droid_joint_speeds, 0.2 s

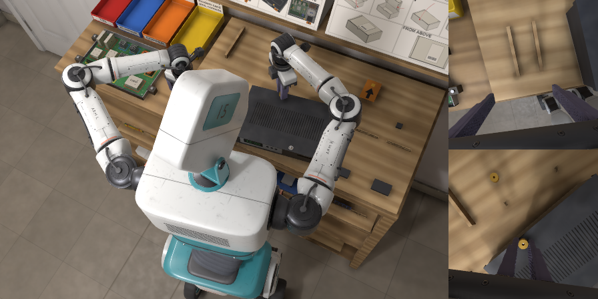R joints 94 13 -98 64 -84 85 104, 561 -75 89, 0 0 -100, -81 -59 0, 21. L joints 108 48 -111 107 -81 80 41, 444 224 106, 0 0 -100, -26 -97 0, 128. Torso joints 378. Base. Camera -311 -257 1448, 40 21 -89, 28 -95 -10

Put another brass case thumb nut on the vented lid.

[0.02, 0.00, -0.04, 0.00, 0.04, -0.02, 1.99, 0.87, 0.00, 0.00, 0.00, 0.00, 0.00, 0.00, 0.00, 0.00, 0.000, 0.000, 0.000, 0.00]
